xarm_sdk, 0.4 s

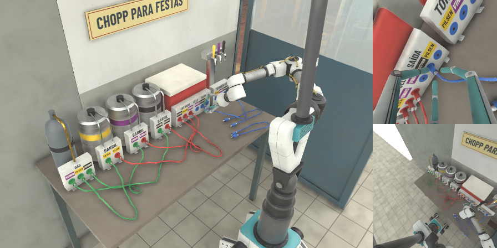R 674 -169 864, 74 0 -67, -67 -2 -74, 35, tips 0 -24 200, 21 12 200, -21 12 200. Base. Camera -389 1072 1973, 56 -56 -61, -70 -71 1
arm.set_servo_cartesian([674.0, -168.7, 864.1, -132.4, -0.8, -89.0])
arm.set_gripper_position(172)
arm.move_thumb(0.0, -24.2, 200.1)
arm.move_index(20.6, 12.1, 199.9)
arm.move_middle(-20.9, 12.1, 199.7)
base.move(0.0, 0.0, 0.0)

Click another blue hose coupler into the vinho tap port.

arm.set_servo_cartesian([642.6, -181.4, 908.5, -143.2, -0.9, -78.3])
arm.set_gripper_position(166)
arm.move_thumb(0.0, -23.9, 199.5)
arm.move_index(20.1, 12.2, 199.9)
arm.move_middle(-20.3, 12.0, 199.7)
base.move(0.0, 0.1, 0.0)
